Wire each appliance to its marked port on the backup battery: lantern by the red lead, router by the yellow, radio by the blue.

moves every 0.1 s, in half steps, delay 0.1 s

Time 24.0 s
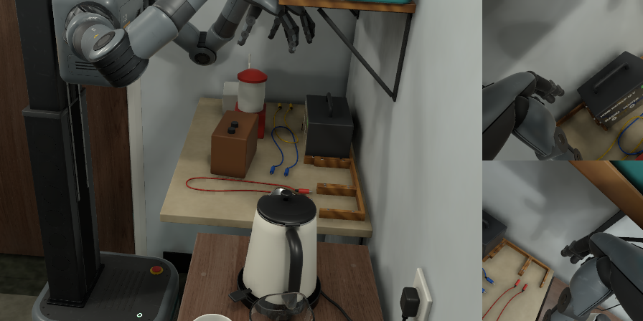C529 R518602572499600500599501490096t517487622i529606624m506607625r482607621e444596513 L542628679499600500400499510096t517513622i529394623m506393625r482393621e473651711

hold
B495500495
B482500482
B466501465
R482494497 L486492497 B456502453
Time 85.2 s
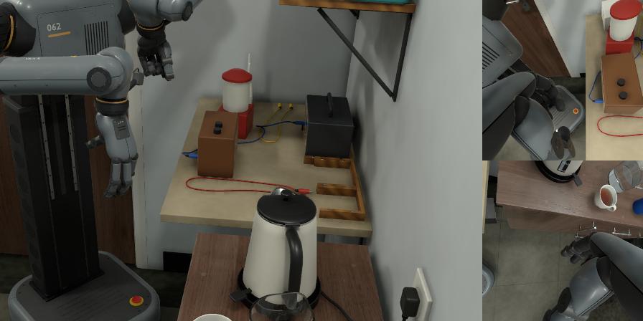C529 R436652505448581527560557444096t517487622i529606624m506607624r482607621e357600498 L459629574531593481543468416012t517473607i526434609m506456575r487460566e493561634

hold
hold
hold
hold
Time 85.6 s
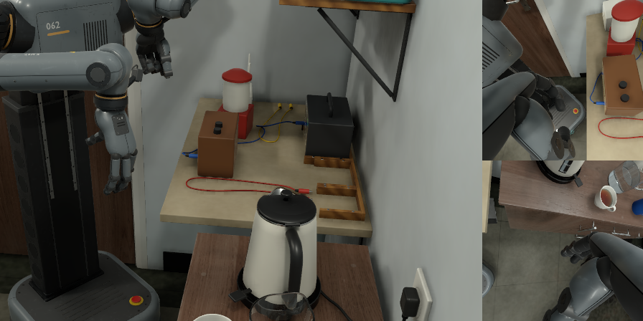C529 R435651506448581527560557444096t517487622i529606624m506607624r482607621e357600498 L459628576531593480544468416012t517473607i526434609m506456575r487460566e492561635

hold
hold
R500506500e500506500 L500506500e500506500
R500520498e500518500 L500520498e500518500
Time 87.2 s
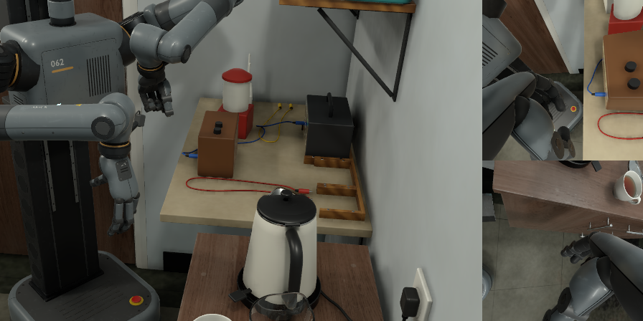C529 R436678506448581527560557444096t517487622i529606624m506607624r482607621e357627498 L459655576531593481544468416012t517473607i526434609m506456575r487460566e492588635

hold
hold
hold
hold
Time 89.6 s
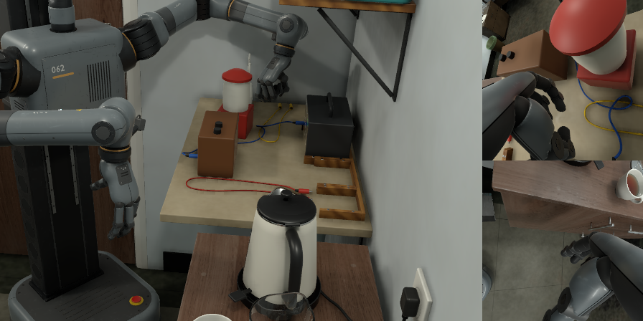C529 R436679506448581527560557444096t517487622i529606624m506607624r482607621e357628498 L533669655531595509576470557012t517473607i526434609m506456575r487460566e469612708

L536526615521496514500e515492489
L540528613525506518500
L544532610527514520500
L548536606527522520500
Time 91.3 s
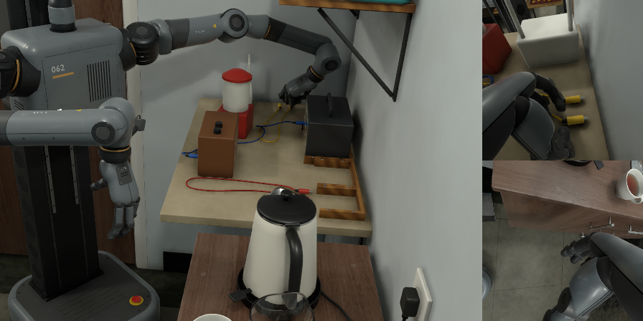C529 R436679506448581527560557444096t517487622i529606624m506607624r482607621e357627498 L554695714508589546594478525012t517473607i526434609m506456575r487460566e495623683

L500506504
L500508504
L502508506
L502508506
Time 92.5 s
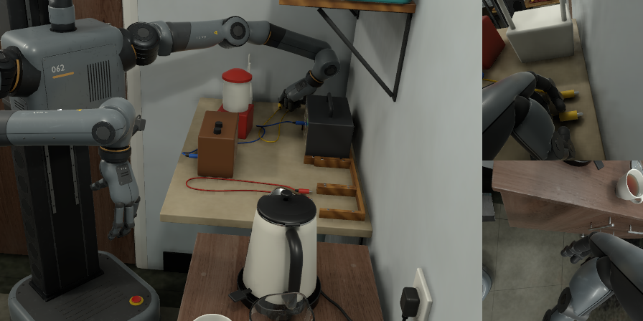C529 R436679506448581527560557444096t517487622i529606624m506607624r482607621e357627498 L554701717508589545595479525012t517473607i526434609m506456575r487460566e496628682

L500512500
L502514498
L502502500500500500500i500499502
hold
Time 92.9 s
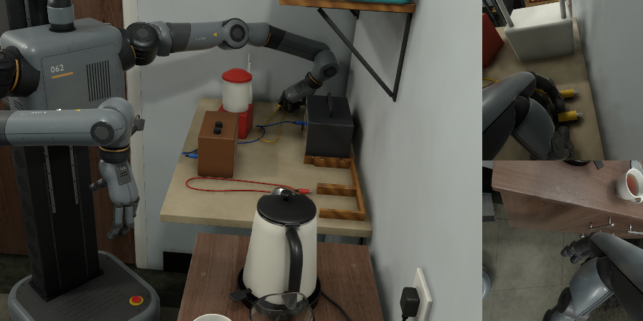C529 R435679506448581527561557444096t517487622i529606624m506607624r482607621e357628498 L554703717508589545595479525011t517473607i526434608m506456575r487460566e496629682

hold
hold
L500498498
hold
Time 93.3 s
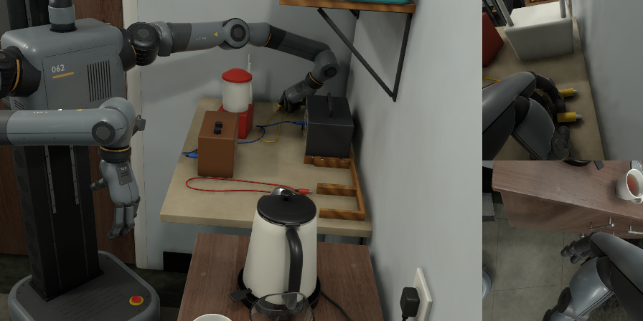C529 R436679506448581527560557444096t517487622i529606624m506607624r482607621e357627498 L554702717508589545594479525011t517473607i526434609m506456575r487460566e496629682

hold
hold
hold
L500504500
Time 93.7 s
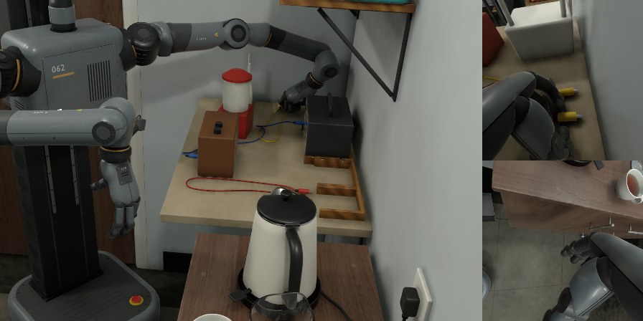C529 R436679506448581527560557444096t517487622i529606624m506607624r482607621e357627498 L555702717508589545594479525012t517473607i526434609m506456575r487460566e496629682

L500508500
L500510500
L500508500
L500508500
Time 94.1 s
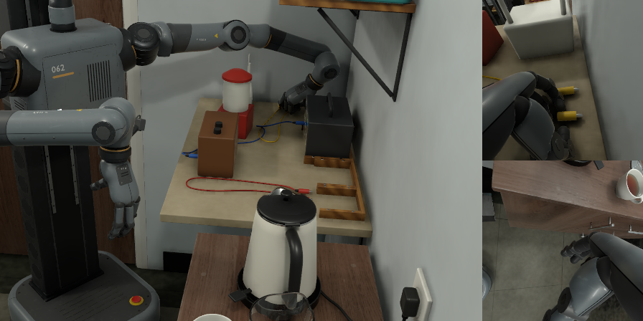C529 R436679506448581527560557444096t517487622i529606624m506607624r482607621e357627498 L555704717508589545594479525012t517473607i526434609m506456575r487460566e497630681

L500510500
L502500500
L502500500
hold
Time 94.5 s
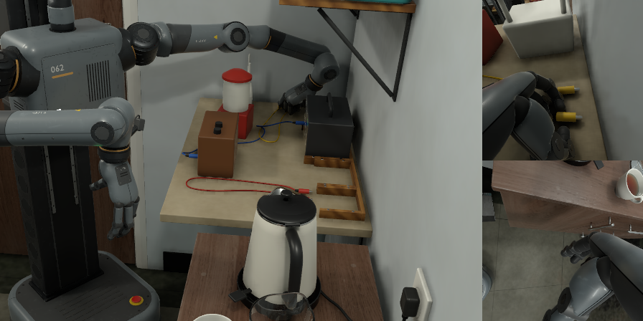C529 R436679506448581527560557444096t517487622i529606624m506607624r482607621e357628498 L555704717508589545594479525011t517473607i526434609m506456575r487460566e497631681

hold
hold
hold
Lt500499500i500501500
Lt500495500i499505500
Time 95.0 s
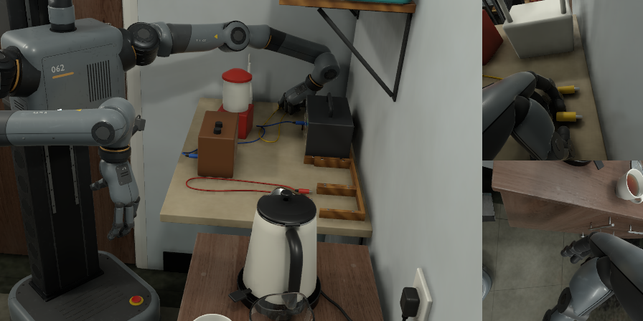C529 R436679506448581527560557444096t517487622i529606624m506607624r482607621e357627498 L554704717508589545594479525011t517473607i526435609m506456575r487460566e497631681

L498500500
L496500498
L496500498i499505500
L494500500t500499500
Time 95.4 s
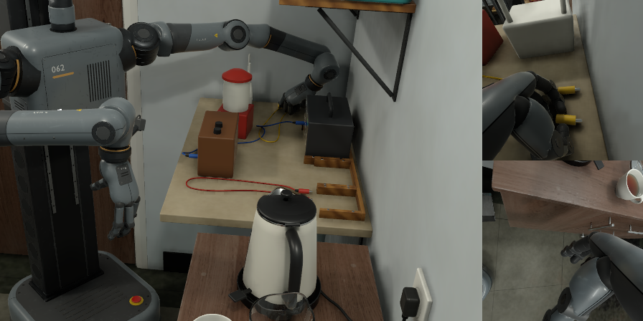C529 R436679506448581527560557444096t517487622i529606624m506607624r482607621e357627498 L554704717508589545594479525005t517468607i525439609m506456575r487460566e496629682

Lt500499500i499505500
L498500500t500500499i500501499
Lt501493496i499507495m500501498r500500498
L500502500t503484492i499514491m500500497r500500497
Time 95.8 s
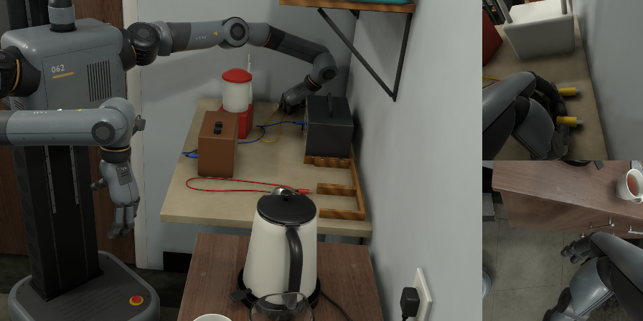C529 R436679506448581527560557444096t517487622i529606624m506607624r482607621e357627498 L553704717508589545594479525002t517468608i525443609m506456575r487460566e496628682

Lt503481491i499517490
L498502500t503483492i499515491m500500497r500500497
Lt502488494i499512493m500500497r500500497
L500504500t502492497i499508496m500500497
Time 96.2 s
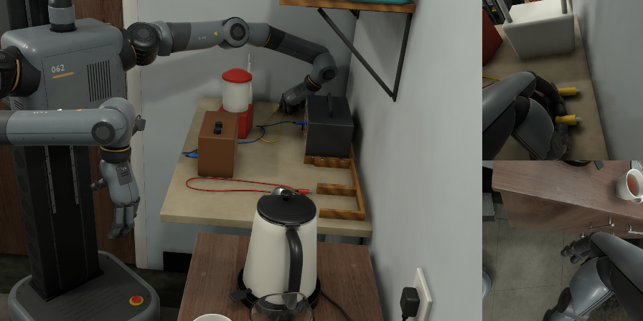C529 R436679506448581527560557444096t517487622i529606624m506607624r482607621e357627498 L553704717508589545594479525000t516466607i525445608m506456572r487460563e496628682

Lt503490496i499509495m500500497r500500497
L502502500t503488494i499511493m500500497
Lt504486493i499513492m500500497r500499497
Lt504484492i499514490m500500497
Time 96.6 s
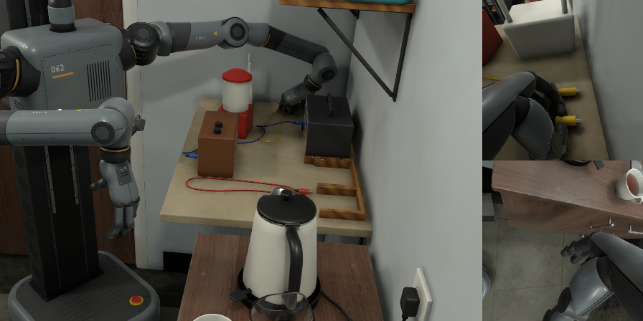C529 R435679506448581527560557444096t517487622i529606624m506607624r482607621e357627498 L553704716508589545594479525000t516466607i525445608m506456568r487459560e496628682

L500502500t505483491i499516489m500500497r500499498
Lr500499498
Lm500499498
L500498500r500499499
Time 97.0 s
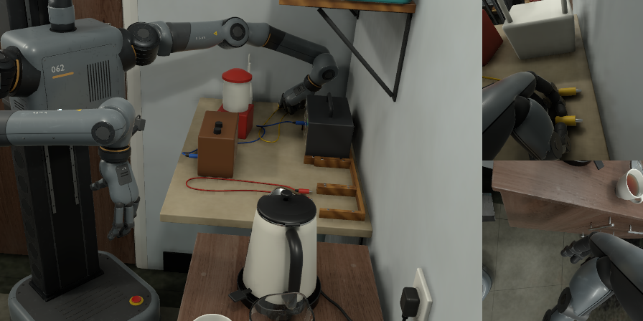C529 R436679506448581527560557444096t517487622i529606624m506607624r482607621e357627498 L553704716508589545594479525000t516466607i525445608m506456564r487458557e496628682

L492482499504500494500
L482462497509500487500t504486493i499513491
L469452492512504479500t503488494i499511493
L459452485514508473500t503493497i499507496m500500499
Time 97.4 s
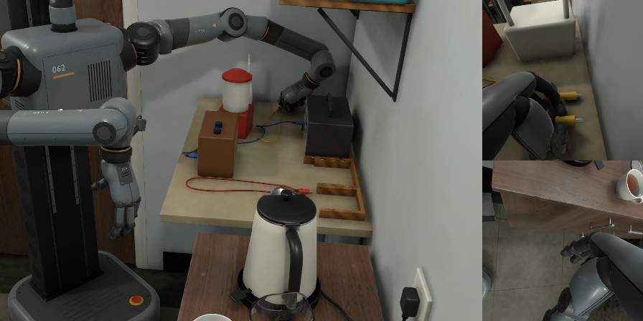C529 R436679506448581527560557444096t517487622i529606624m506607624r482607621e357627498 L552700716512587548593473524000t516466607i525445608m506455563r486457556e493620687

L454454477516514469500
L452456466516522471500t503492497
L456456449509536483500
L461460431500550498500t503489495i499510494m500500501
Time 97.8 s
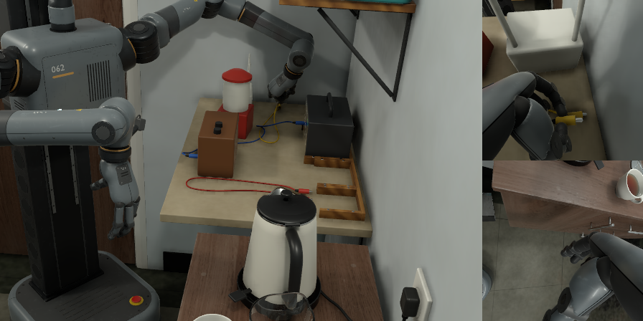C529 R436679506448581527560557444096t517487622i529606624m506607624r482607621e357627498 L543690712537575555587451510000t516467607i525445609m506455562r486457556e474607703

L479472426489556515500t503487494i499511493
L499486432480556531500t503486493i499513491
L513496435475558536500t504484492i499514490
L519500431477558536500
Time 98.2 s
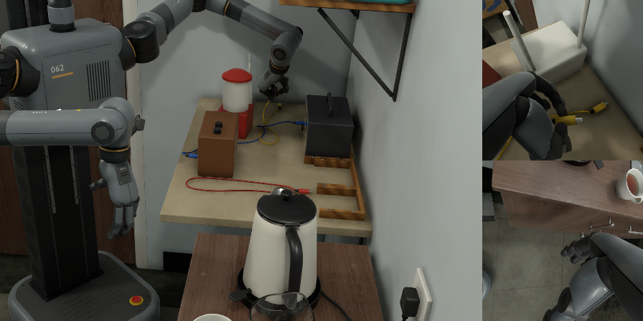C529 R435679506448581527560557444096t517487622i529606624m506607624r482607621e357627498 L538683696548582531587457478000t516466607i525445609m506455563r486457556e466605707

L512502417492558531500t503489495i499511493m500500499
L503502398508562525500t503493497i499507496r500499499
L492506387525562516500i499508495
L481512382533558508500t503490496i499510494r500499500
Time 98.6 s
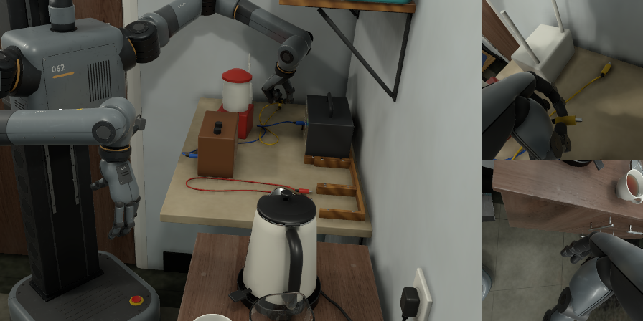C529 R436679506448581527560557444096t517487622i529606624m506607624r482607621e357627498 L541684677535594506577475441000t516466607i525445609m506455563r486457556e476606701

L476526392530552504500t503492496i499508495
L477538408522546502500t503490495i499510494m500500501r500501501
L481544434512534501500t503488494i499511492e538508453
L487542457504522502500e524506468
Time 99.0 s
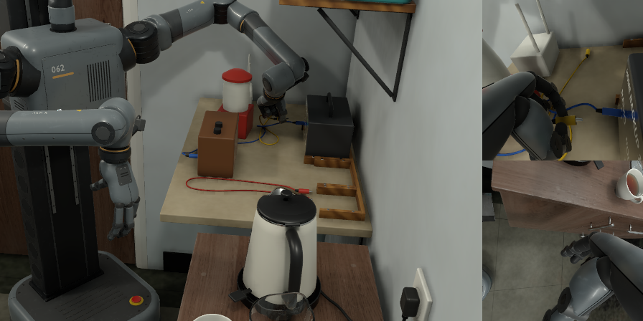C529 R436679506448581527560557444096t517487622i529606624m506607624r482607621e357627498 L536689653534593513547495412000t516466607i525445609m506455563r486456556e489610689

L494526477500512502500
Lt503491496i499509495m500500499
L498500500t503493497i499507496
hold
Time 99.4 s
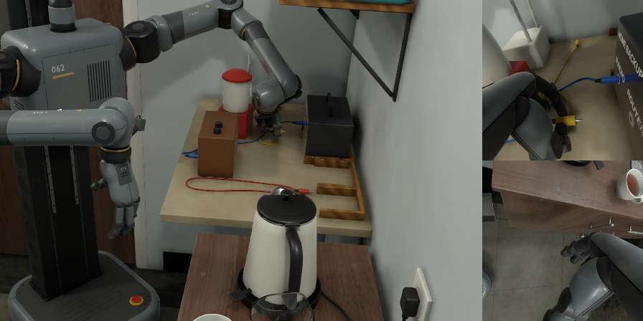C529 R436679506448581527560557444096t517487622i529606624m506607624r482607621e357627498 L535695647535593511537497407000t516466607i525445609m506455563r486457556e492611684

hold
L520498499502502498500
L542498499502504496500
L550498500502504494500
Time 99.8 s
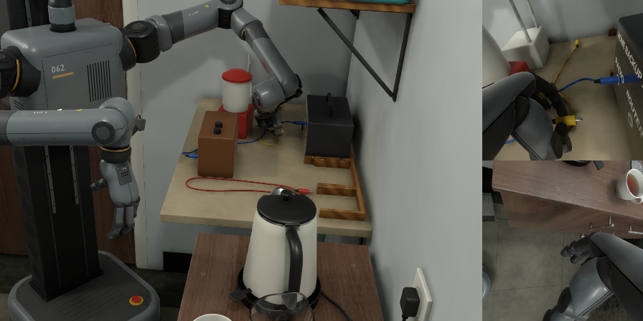C529 R436679506448581527560557444096t517487622i529606624m506607624r482607621e357627498 L536695647535593511537497407000t516466607i525445609m506455562r486457556e492611684

L548496500502506494500
L538496499500504496500
L528498498500502496500
L518500499
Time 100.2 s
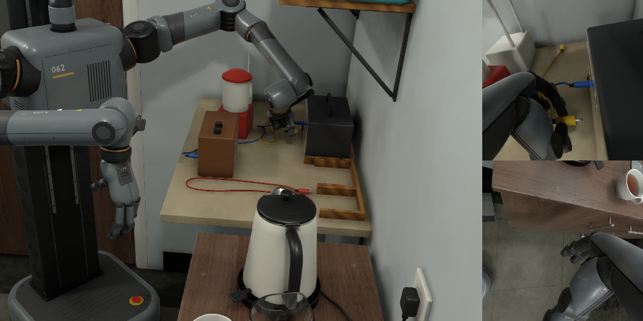C529 R436679506448581527560557444096t517487622i529606624m506607624r482607621e357627498 L546695647538592511534497406000t516466607i525445609m506455562r486457556e494612681

L512500499
L508500501
L506500500
L506498500t502492497i499508495m500500501
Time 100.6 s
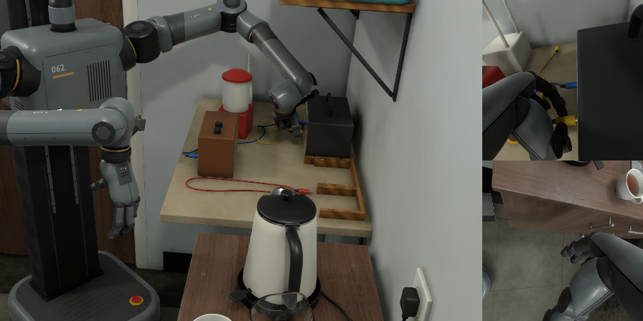C529 R436679506448581527560557444096t517487622i529606624m506607624r482607621e357627498 L549695647539591511533497406000t516466607i525445609m506455562r486457556e495612680

L506498500t503490495i499510493
L504500500t504488494i499512492
Lt505486493i499513491
Lt505484492i499515490
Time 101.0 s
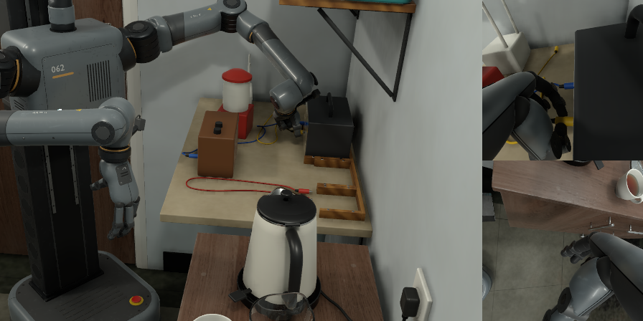C529 R436679506448581527560557444096t517487622i529606624m506607624r482607621e357627498 L550695647539591511533497406000t515466607i525445608m506455563r486457556e495613679

Lt505482491i499516489
hold
L504498500
L508498499i499516488
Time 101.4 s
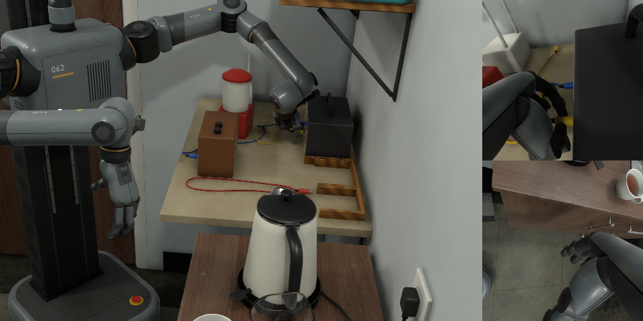C529 R436679506448581527560557444096t517487622i529606624m506607624r482607621e357627498 L550695647539591511533497406000t515466607i525445609m506455563r486457556e495613679

L510498499
L510498499
L510498497t506482490i499518488
L512498497
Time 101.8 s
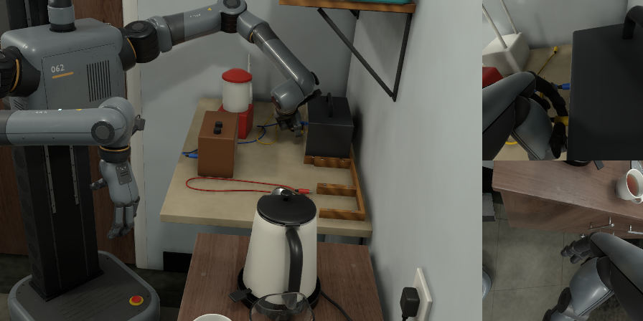C529 R435679506448581527561557444096t517487622i529606624m506607624r482607621e357627498 L551694647539591511533498406000t514465607i525444609m506455563r486457556e496613679

L512498497
L512498495
L512498495
hold
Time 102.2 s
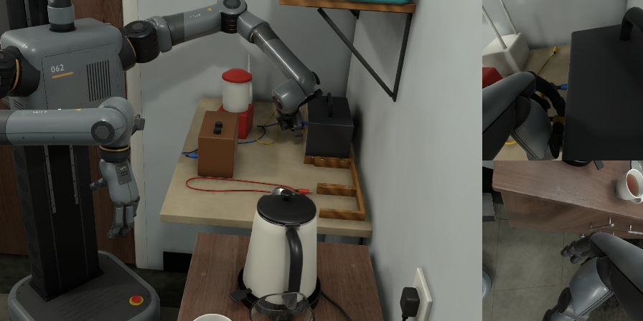C529 R435679506448581527561557444096t517487622i529606624m506607624r482607621e357627498 L552694647539591512533498406000t512463606i525444609m506455564r486457556e496613679

hold
hold
L512500497
hold
L514500495
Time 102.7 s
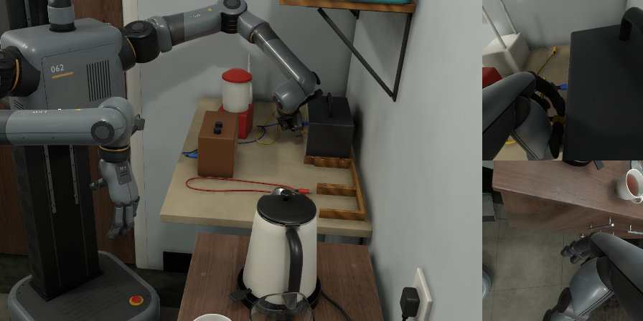C529 R435678506448581527561557444096t517487622i529606624m506607624r482607621e357627498 L552694647539591512533498406000t512463606i525444609m506455564r486457556e496613678

hold
hold
L512498495
hold
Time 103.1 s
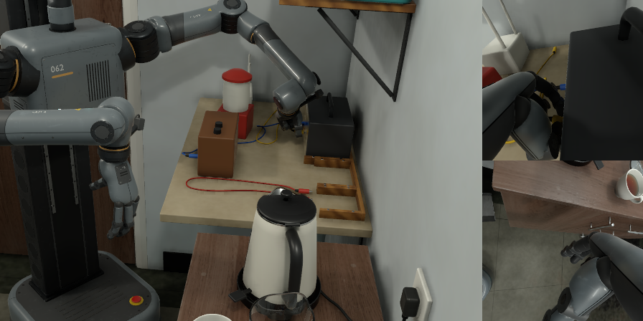C529 R435678506448581527561557444096t517487622i529606624m506607624r482607621e357627498 L552694647539591512533498406000t511463606i525444609m506455564r486457556e496613678

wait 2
L514500495
L515500493
L517498493
L517498493
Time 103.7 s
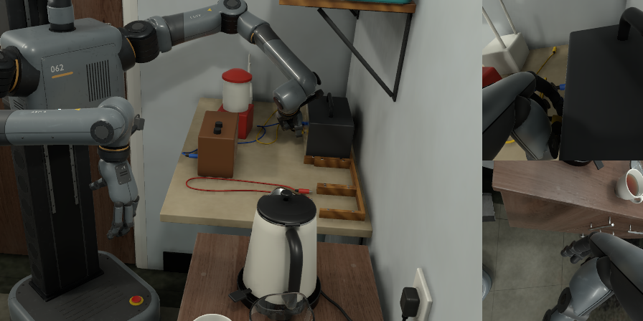C529 R435678506448581527561557444096t517487622i529606624m506607624r482607621e357627498 L552694646539591512533498406000t511462606i525444609m506455564r486457556e496613678

hold
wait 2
L517500493
L519500493
L521500493
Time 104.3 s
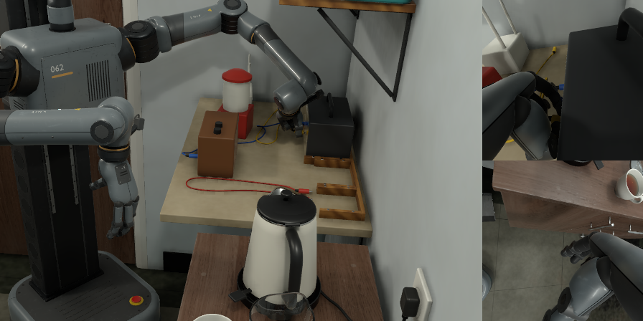C529 R435678506448581527561557444096t517487622i529606624m506607624r482607621e357627498 L553694646539591512533498406000t511462605i525444609m506455564r486457556e496613678

L521500493
hold
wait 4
L510500499t509487494i499517489m500501501r500500501
L504498500t506497498i500506495m500501505r500501504
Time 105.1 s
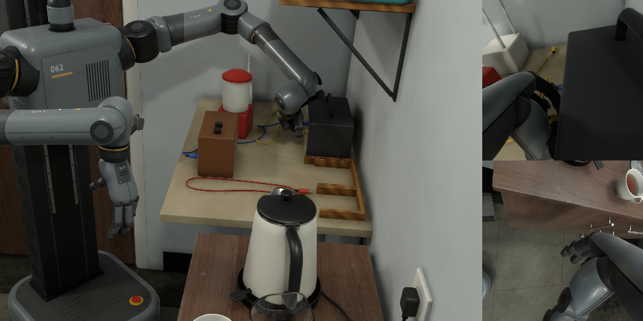C529 R435678506448581527561557444096t517487622i529606624m506607624r482607621e357627498 L553694646539591512533498406000t510461605i525444609m506455564r486457556e497613677

L502498500t504508501i501493499m500500506r500502508
Lt505513503i501489500m500501508r500500507
Lt505513503i501488500m500500509r500500506
L500500502t504508502i500493501m500500506r500501504
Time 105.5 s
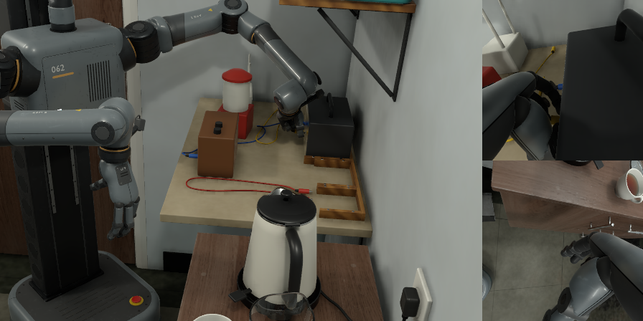C529 R435679506448581527560557444096t517487622i529606624m506607624r482607621e357627498 L553694646540591511533497406004t514468606i525439608m506456570r487459563e496613678

R502500502 L494500504500500498500t503503500
L492502503500500496500r500501501
L486502503502500494500i500501500
L478502502503500490500m500500499
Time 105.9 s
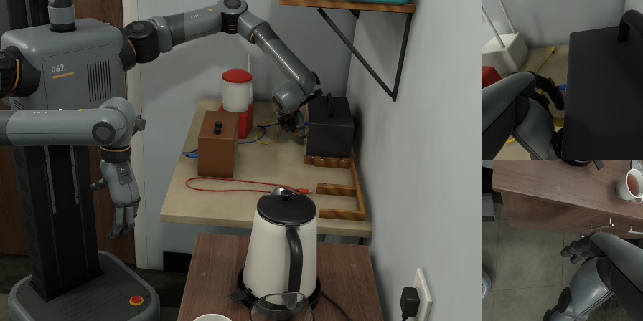C529 R436679506448581527560557444096t517487622i529606624m506607624r482607621e357628498 L552694646541590511533497406015t517475608i526432609m506456576r487460567e496613679

R498498500 L474500500503498488500t500499500
L478500500503498490500
R498500498 L484500499502500494500
L492502499
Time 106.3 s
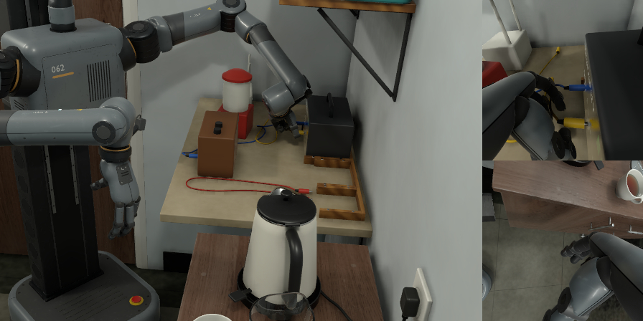C529 R436679506448581527560557444096t517487622i529606624m506607624r482607621e357627498 L548694647548587513533496406014t518475608i526433609m506456575r487460567e495612681

hold
hold
hold
L498498496t500496500i500505500
L499498492
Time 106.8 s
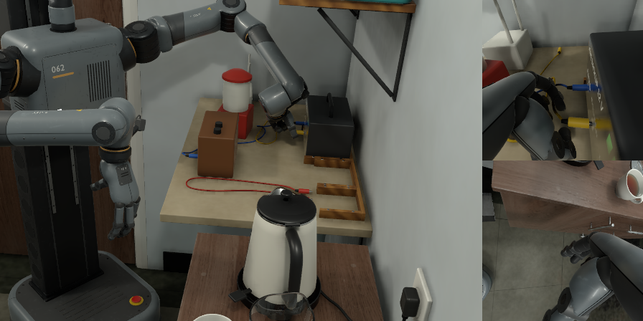C529 R436679506448581527560557444096t517487622i529606624m506607624r482607621e357628498 L547695647549586514533497406013t518474608i526433609m506456575r487460567e495612681

Li500505500
Lt500497500i500505500
Li500505500
Li500505500
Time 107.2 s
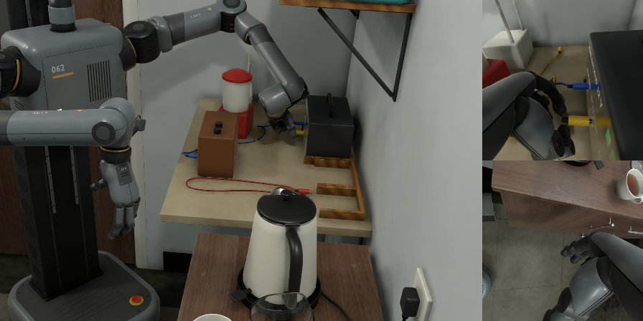C529 R436679506448581527560557444096t517487622i529606624m506607624r482607621e357628498 L547694646549586514533497406007t518470608i525439609m506456575r487460567e495613680

Lt499498500i499505500
Lt499497500i499505500
Lt500496500i500505500
Lt500496499i499506499
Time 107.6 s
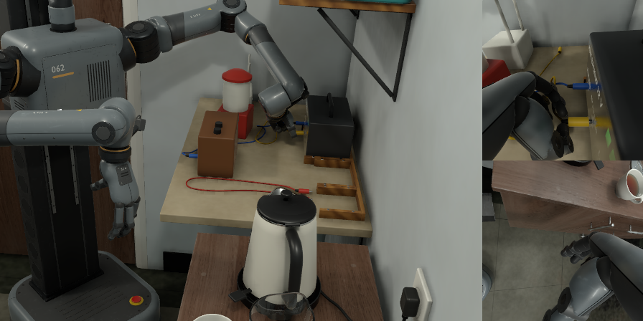C529 R436679506448581527560557444096t517487622i529606624m506607624r482607621e357628498 L547694646549586514533497406001t517468608i525445609m506456575r487460567e495613680

Lt500495500i499506499
Lt500500499i500502499
L504500498t501495498i500505497m500500499r500500499
L508502499t501494497i499506496m500500498r500500497
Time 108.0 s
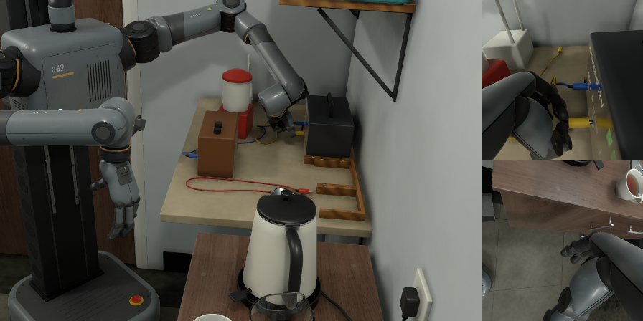C529 R436679506448581527560557444096t517487622i529606624m506607624r482607621e357627498 L546694646549586514533497406000t517465608i524448610m506456575r487460567e495612680

L512500499t501495498m500500497
L516500497t501495498
R502500500 L518502497t502494498r500500498
L514504497m500501499
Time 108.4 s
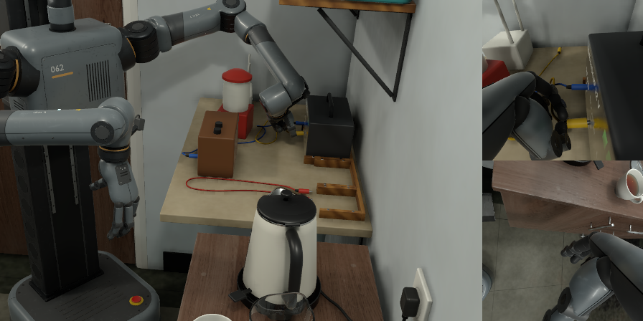C529 R435679506448581527561557444096t517487622i529606624m506607624r482607621e357627498 L547694646549586514533497406000t516463607i524451608m506456572r487460564e495613680

L516502499500500498500t503497499i500503499
L516504501t503497499m500500499
L516504501t504497500m500500499r500499499
Lt502495499i500504498m500500498
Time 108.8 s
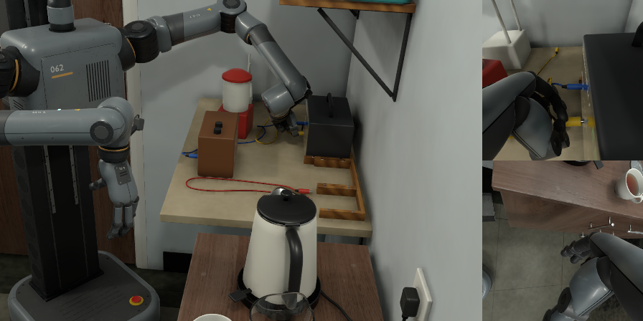C529 R435679506448581527561557444096t517487622i529606624m506607624r482607621e357627498 L550694645550586514533496406000t516461606i524452607m506456571r487460563e496613679

Lt502494498
Li499505497r500500499
L500504500t503493497i500506496m500500499
Lr500500499
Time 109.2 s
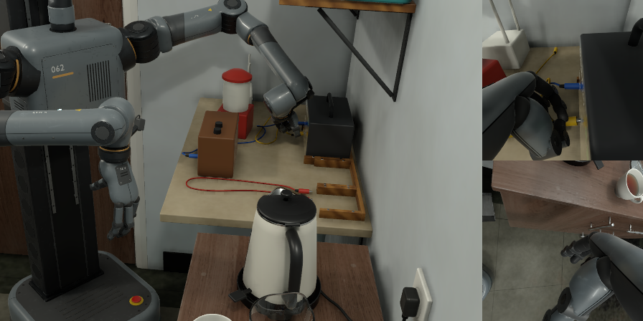C529 R435679506448581527560557444096t517487622i529606624m506607624r482607621e357627498 L550694645549586514533496406000t516460606i524452608m506456569r487459561e496613678

Lm500499499r500500499
Lt502495497
L500502500t502502499i500497499m500500502r500500502
L500500500t501510501i501486501m500500505r500501505
Lt501514503i502481502m500500506r500501505
Li501483502m500500505r500501504
